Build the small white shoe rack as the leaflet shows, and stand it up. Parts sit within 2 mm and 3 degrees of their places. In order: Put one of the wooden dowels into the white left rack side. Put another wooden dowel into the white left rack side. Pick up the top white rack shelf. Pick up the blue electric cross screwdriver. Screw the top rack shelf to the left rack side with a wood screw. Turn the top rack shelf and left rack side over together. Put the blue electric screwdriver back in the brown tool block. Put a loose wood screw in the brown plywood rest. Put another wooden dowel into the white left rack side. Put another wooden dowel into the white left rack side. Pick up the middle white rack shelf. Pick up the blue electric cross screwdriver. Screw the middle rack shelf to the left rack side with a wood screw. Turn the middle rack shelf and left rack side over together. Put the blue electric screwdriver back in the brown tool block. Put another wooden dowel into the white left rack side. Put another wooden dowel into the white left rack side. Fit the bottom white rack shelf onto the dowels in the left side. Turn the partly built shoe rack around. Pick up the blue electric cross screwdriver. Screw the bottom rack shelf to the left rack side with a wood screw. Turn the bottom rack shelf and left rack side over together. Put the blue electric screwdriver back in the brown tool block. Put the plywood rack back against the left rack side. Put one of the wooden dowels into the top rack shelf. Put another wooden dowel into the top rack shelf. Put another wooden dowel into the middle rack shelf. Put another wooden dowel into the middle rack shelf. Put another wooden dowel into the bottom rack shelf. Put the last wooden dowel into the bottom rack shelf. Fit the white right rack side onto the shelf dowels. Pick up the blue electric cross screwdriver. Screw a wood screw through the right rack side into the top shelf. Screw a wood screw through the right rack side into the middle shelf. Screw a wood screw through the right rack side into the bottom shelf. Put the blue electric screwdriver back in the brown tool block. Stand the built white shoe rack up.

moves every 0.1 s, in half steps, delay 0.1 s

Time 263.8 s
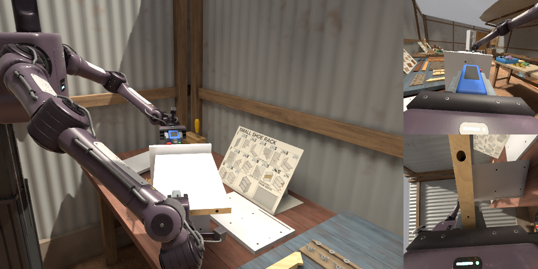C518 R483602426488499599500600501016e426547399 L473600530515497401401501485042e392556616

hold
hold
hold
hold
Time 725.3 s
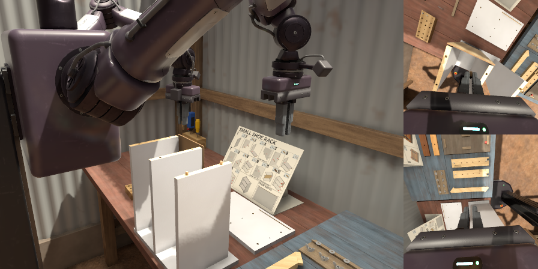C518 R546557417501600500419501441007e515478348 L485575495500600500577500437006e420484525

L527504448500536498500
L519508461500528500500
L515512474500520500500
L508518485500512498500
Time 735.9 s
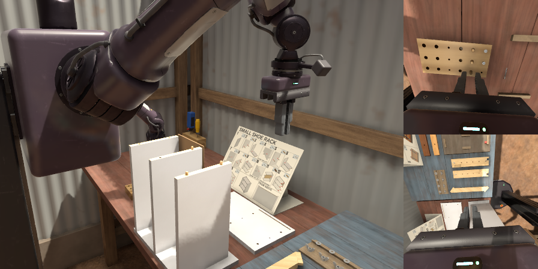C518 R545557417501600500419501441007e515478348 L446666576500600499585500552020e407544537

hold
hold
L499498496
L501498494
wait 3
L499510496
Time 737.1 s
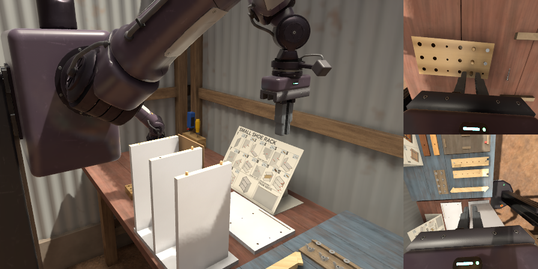C518 R545557417501600500419501441007e515478348 L447671575500600499585501552020e410548535

hold
hold
L498498498500500498480
hold
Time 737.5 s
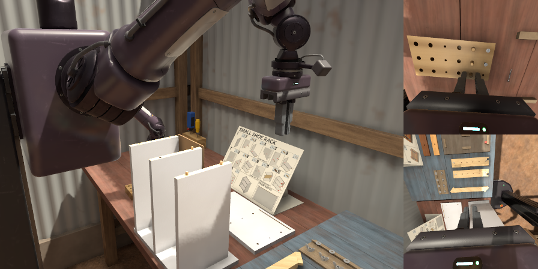C518 R545557417501600500419501441007e515478348 L447672575500600499585501552020e410548535

hold
hold
hold
hold
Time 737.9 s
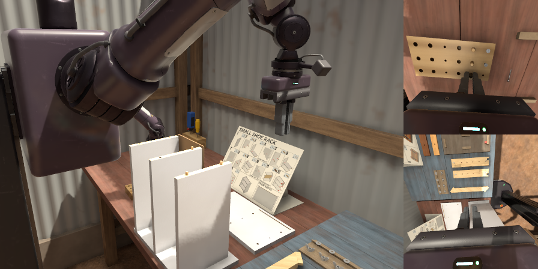C518 R545557417501600500419501441007e515478348 L447672575501600499585500552006e410548535

hold
hold
L497474496
L497452496502502500500
L499438496500506500500
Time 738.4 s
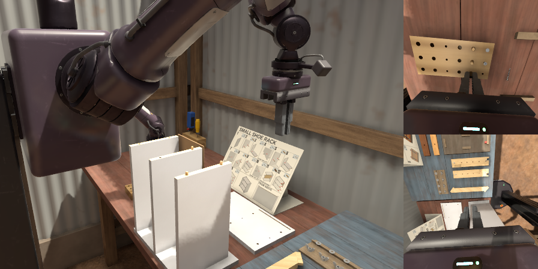C518 R545557417501600500419501441007e515478348 L447669575501600500585500552006e409547536

L501430490500512500500
L504414471500522502500e470436514
L507400449500530502500
L511394432500534500500
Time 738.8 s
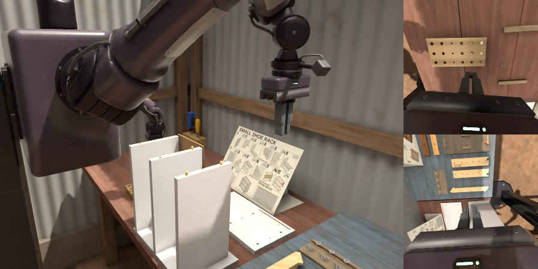C518 R545557417501600500419501441007e515478348 L448649569500600500592500538006e397531540

L511394422498536500500
L513396415498538502500
L515398415498538502500
L515398417498536502500e481464497
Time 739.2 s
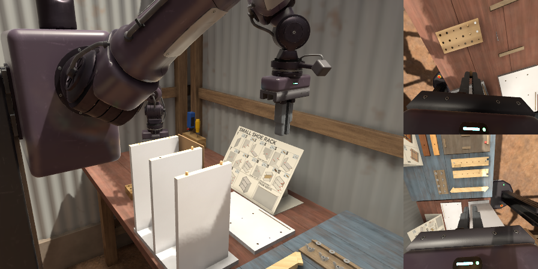C518 R545557417501600500419501441007e515478348 L450629554500600500599499514006e388523540

L515398417500536500500e489464495
L515398415500538500500
L515396415498538502500
L515396415498536502500e522454497
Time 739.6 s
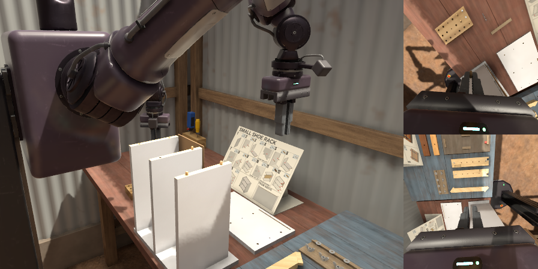C518 R545557417501600500419501441007e515479348 L454604534501600501599499483006e383514539

L516398413498536502500e531430492
L516402411498536502500e534418485
L515410405498536502500e539414478
L517426393498538502500e549416473
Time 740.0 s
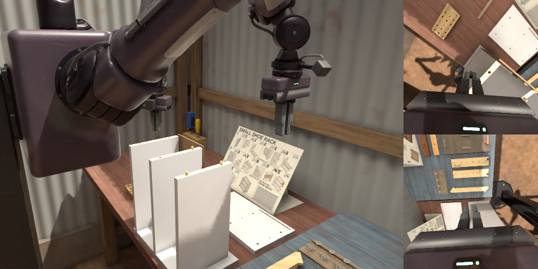C518 R545557417501600500419501441007e515478348 L458583515500600500590500457006e389498536

L520446382498538500500e561430471
L523468374498536500500
L523484372498536500500
L521496378498534502500
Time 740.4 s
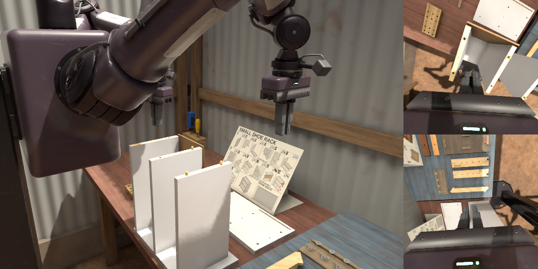C518 R545557417501600500419501441007e515478348 L463575489500600501575501433006e404486530

L519502390498530500500
L514508411496524501500e572482468
L509514432496520501500
L504520459498512500500
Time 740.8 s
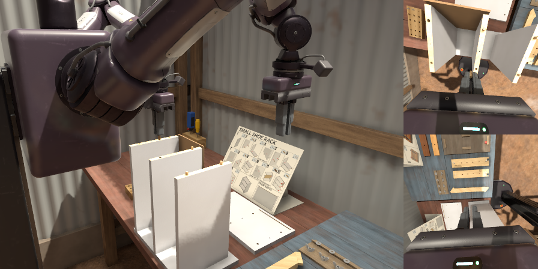C518 R546557417501600500419501441007e515478348 L467576470499600500560501420006e420481523

L501524482498506500500e532522500
L497526494
L496524501
L496514501
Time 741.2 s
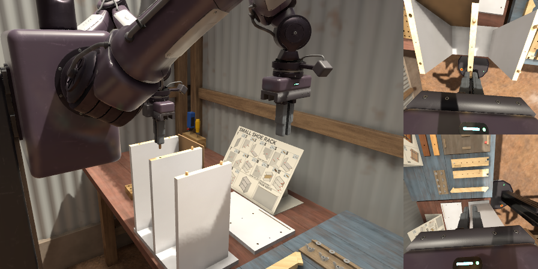C518 R545557417501600500419501441007e515478348 L467582468499600499558500419006e425485523

hold
hold
hold
hold
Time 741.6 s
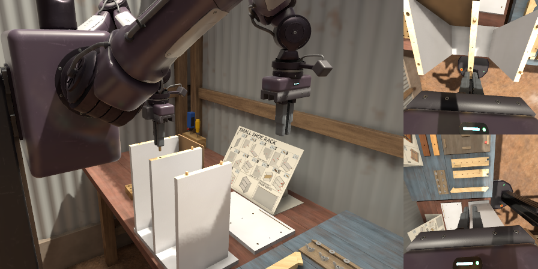C518 R545557417501600500419501441007e515478348 L467583467499600500558500419006e426485523

hold
L496500503
L496500503
hold
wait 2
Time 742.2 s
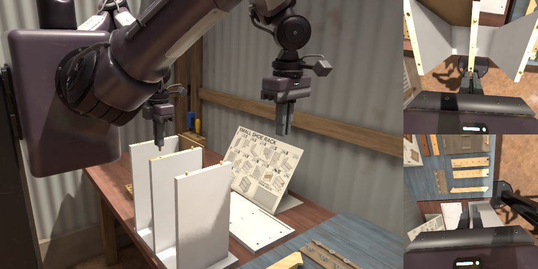C518 R545557417501600500419501441007e515478348 L467583468499600499558500419006e425485523

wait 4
L498510500
L498520500
L498520500
L496518501
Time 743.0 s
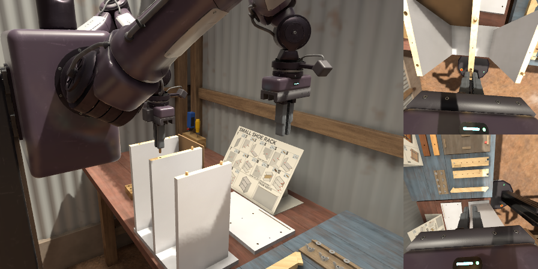C518 R545557417501600500419501441007e515478348 L467586468499600499558500419006e427487523

L496518501
L496516499
hold
L498502500
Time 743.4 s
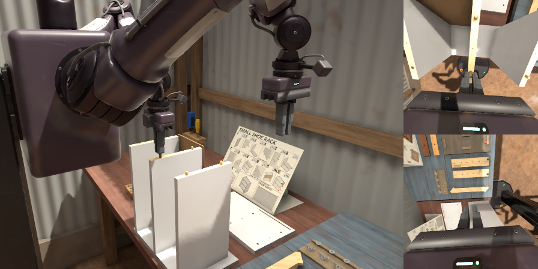C518 R545557417501600500419501441007e515478348 L467589468499600500558500419006e429488523

L498502500500500498500
hold
hold
L498510500
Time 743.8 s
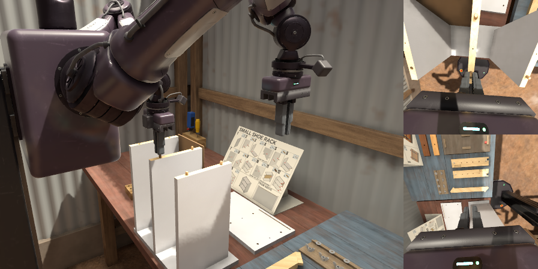C518 R545557417501600500419501441007e515478348 L467589468500600500558500419006e429489523

L498518500
L498522500
L498526500
hold
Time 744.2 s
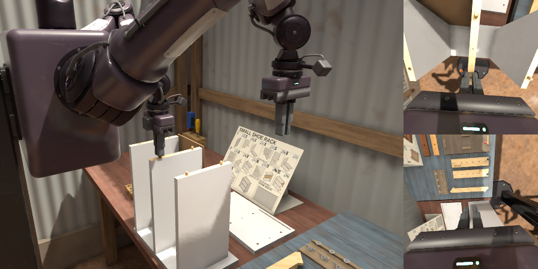C518 R545557417501600500419501441007e515478349 L467591468500600500558500419006e430490524

L498518500
hold
hold
L498506500
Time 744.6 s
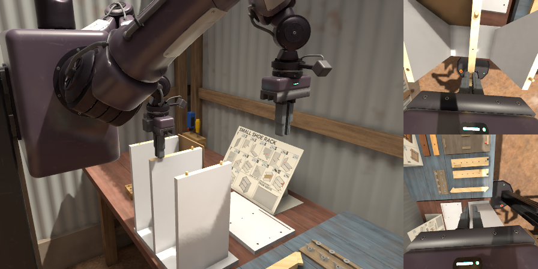C518 R545557417501600500419501441007e515478349 L467592468500600500558500419006e430490524

L496498501500500500510
L496496501
hold
hold
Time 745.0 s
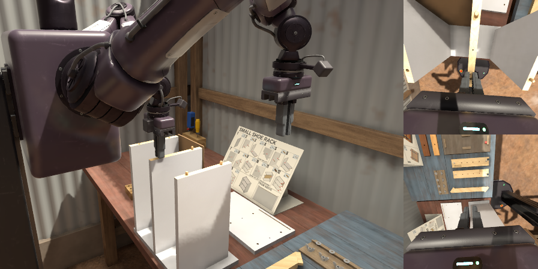C518 R546557417501600500419501441007e515478349 L467592468500600500558500419006e430490524

L496496499
hold
L498496500
L498480500
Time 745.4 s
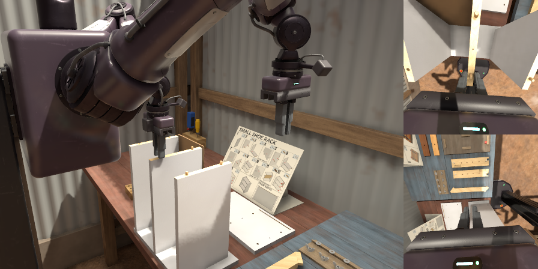C518 R545557417501600500419501441007e515478348 L467592468500600500558500419016e430490524

L498464500e483478496
L496472501
hold
hold
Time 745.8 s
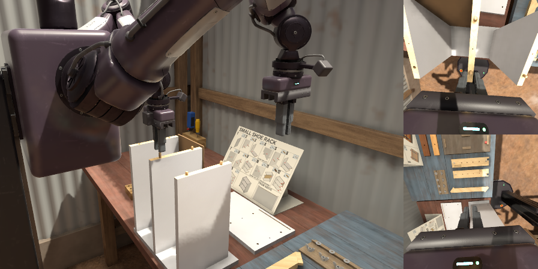C518 R545557417501600500419501441007e515478348 L467587468500600500558500419016e427487523

L498500500500500500484
hold
hold
hold
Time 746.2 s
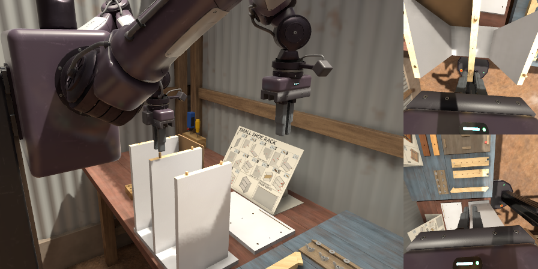C518 R545557417501600500419501441007e515478348 L467587468500600500558500419016e427487523

hold
hold
hold
L498508500
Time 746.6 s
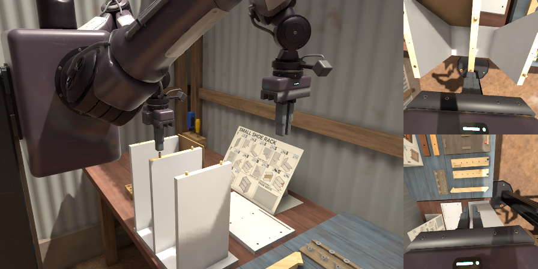C518 R545557417501600500419501441007e515478348 L467587468500600500558500419000e427487523

L498518500
L498522500
L496524501
L496534501
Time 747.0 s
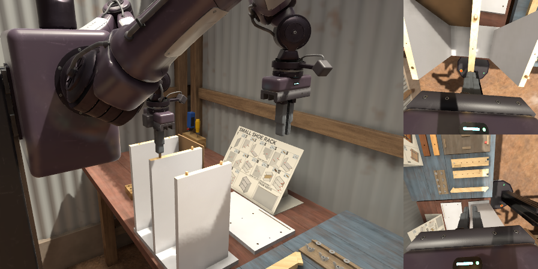C518 R545557417501600500419501441007e515478348 L467589468500600500558500419000e429488523

L496538501
L496534501
hold
hold
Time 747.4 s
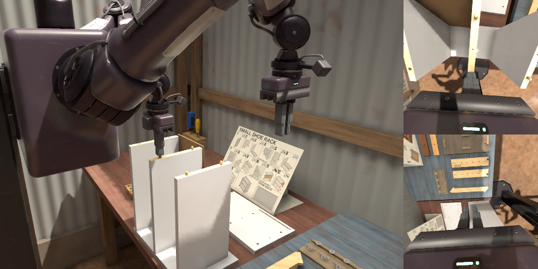C518 R545557417501600500419501441007e515478349 L467590468501600500558500419000e430489523

L496500501
L496474503498500502520
L494450515500494500500
L487442534502488498500e441474512
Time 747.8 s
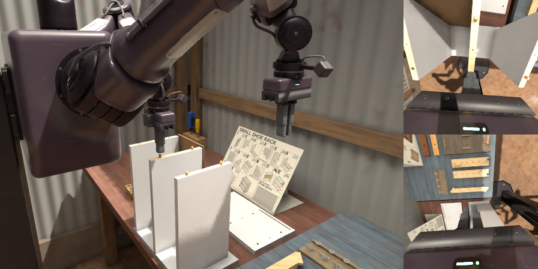C518 R546557417501600500419500441007e515478349 L468585470499600500560500420003e426487524

L477460568501478496500e417492528
L472482603500468498500e401518542
L471496623500464500500e397532541
L472504631500464500500e401538532
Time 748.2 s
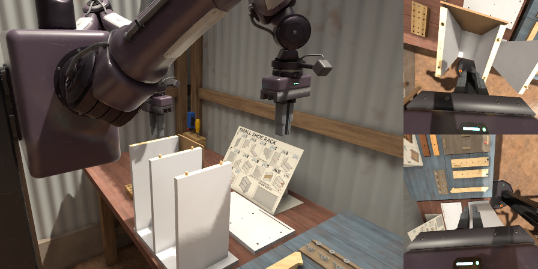C518 R545557416501600500419501441007e515478348 L463580486501600500573499432020e410487530

L471514629500464500500e412544524
L471526625502462500500e428546516
L471548615502462502500
L474566607502462502500
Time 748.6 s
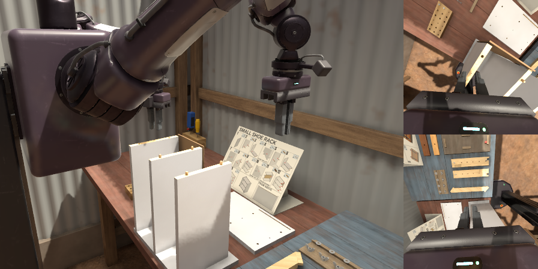C518 R545557417501600500419501441007e515478348 L456586517501600500591499458020e387500536

L477582600502462500500
L479590596502464500500
L479594594502464500500
L480594592502462500500e501552510
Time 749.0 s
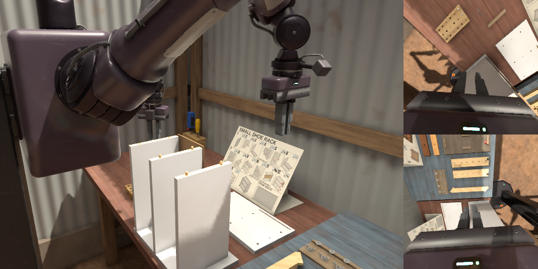C518 R545557417501600500419501441007e515478348 L452605538500600499599499485020e382510538

L480594592502462500500e505556509
L478594592502462500500e513554508
L480592592504462499500e525548509
L480592590502462500500
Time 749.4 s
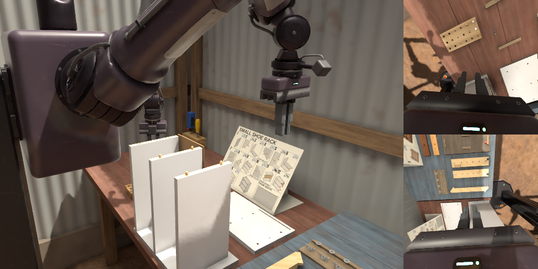C518 R545557417501600500419501441007e515478348 L447626558500600500599500514020e384521540

L482594587502462500500
L483594585502464500500
L488590574502468500500
L492584558504470497500
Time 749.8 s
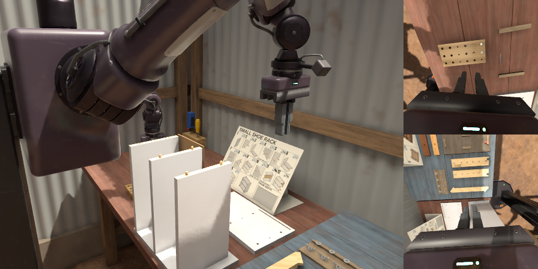C518 R545557417501600500419501441007e515478348 L443644575499600499593501537020e393528540

L496572533504476497500
L498560514502482500500
L503546504502490500500
L502536498
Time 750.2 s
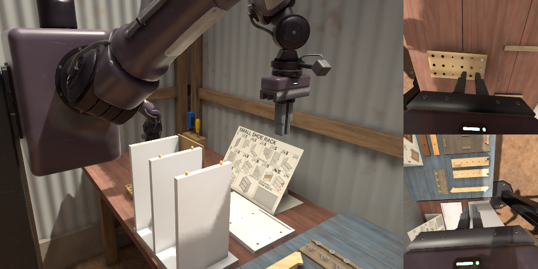C518 R545557417501600500419501441007e515478348 L442660582499600500585500552020e404541538

L501530496
L502524498
L500512498
hold
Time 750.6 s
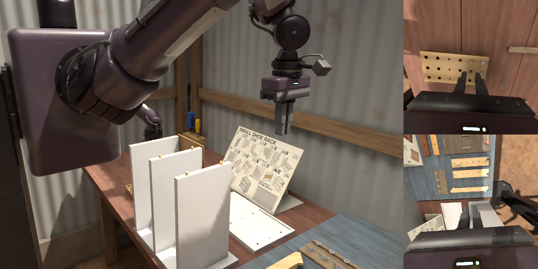C518 R545557417501600500419501441007e515478348 L442666582499600501585500552020e407546536

hold
L499498496
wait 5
L499496496
hold
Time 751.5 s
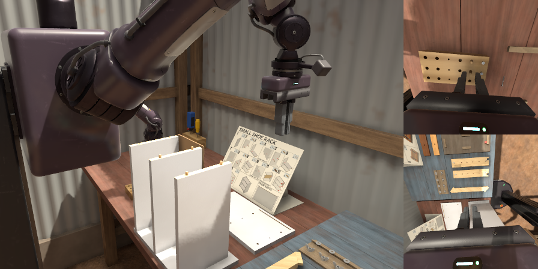C518 R545557417501600500419501441007e515478348 L442666582500600501585500552020e407546536

hold
hold
L499512496
L499524494
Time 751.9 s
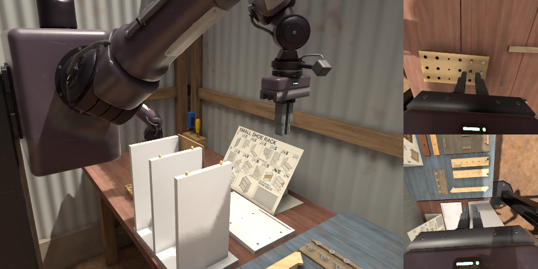C518 R545557417501600500419501441007e515478348 L443666582500600501585500552020e407546536

L499526492
L499520496
hold
L497500496
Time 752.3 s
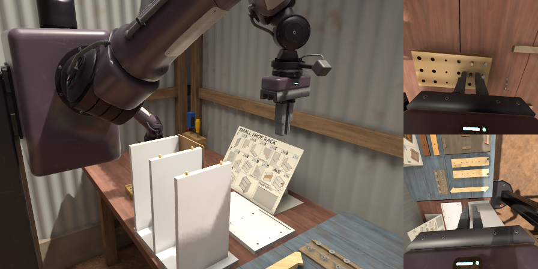C518 R545557417501600500419501441007e515478348 L443672581499600501585500552020e410551534

hold
L497498496500500500480
hold
hold
L500496498
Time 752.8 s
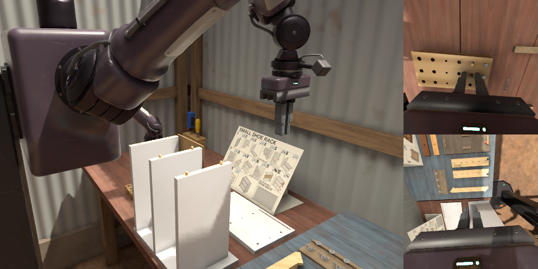C518 R545557417501600500419501441007e515478348 L442672581500600501585500552020e410551534

hold
hold
hold
hold
L499478496
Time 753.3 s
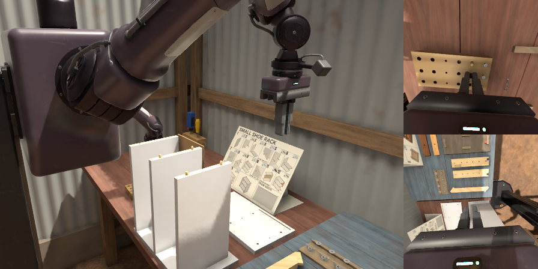C518 R545557417501600500419501441007e515478348 L443672581499600501585500552006e410551534

L499460496
L498458498
L497468496e493476509
L497482496e503486506
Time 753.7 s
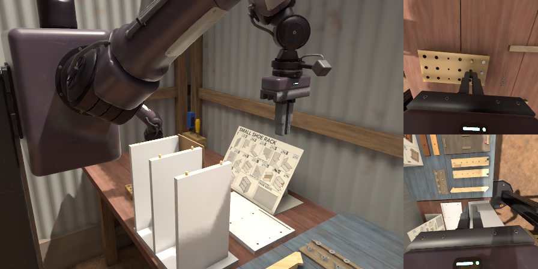C518 R545557417501600500419501441007e515478348 L443665581500600501585500552006e406544537

hold
hold
L500498498
L500494498
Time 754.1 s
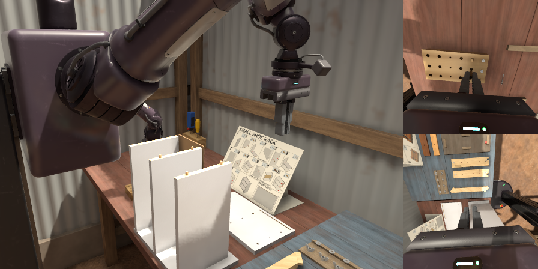C518 R545557417501600500419501441007e515478348 L443664581499600500585500552006e406543537

L506478497
L510458497502500498500
L507442495
L501436496
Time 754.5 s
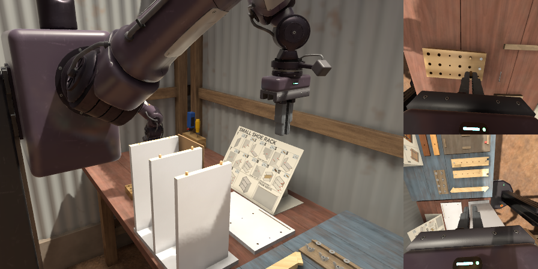C518 R545557417501600500419501441007e515478348 L444659581500600501585499552006e404540538

L499456496
hold
L500498498
hold
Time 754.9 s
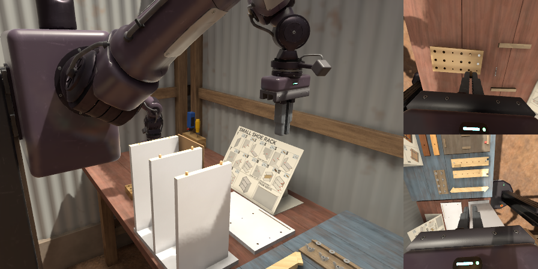C518 R545557417501600500419501441007e515478348 L444651581501600501585499552006e400535540

hold
hold
B498503500
B494512500
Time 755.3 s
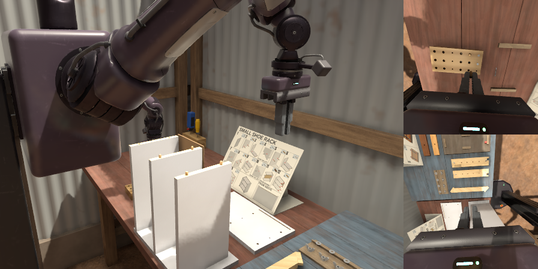C518 R545557417501600500419501441007e514478348 L444651581500600501585499552006e399535540

B487524500
B481535500
B476544500
B473550500
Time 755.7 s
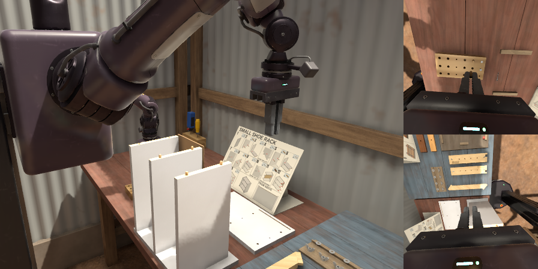C518 R537557421500600500419500441007e505478353 L436650585500600502585499552006e390535545

B472551500
B473549499
B476543499
B481535500
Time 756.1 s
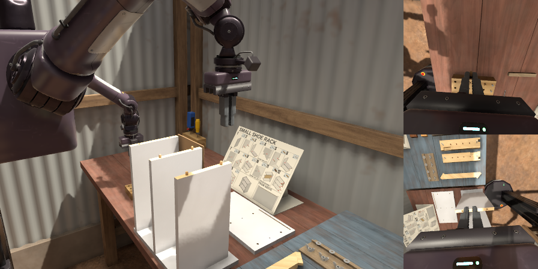C518 R510556435501600500419501441007e478478366 L410651599501600501585499552006e364535558

B487524500
B494512500
hold
hold
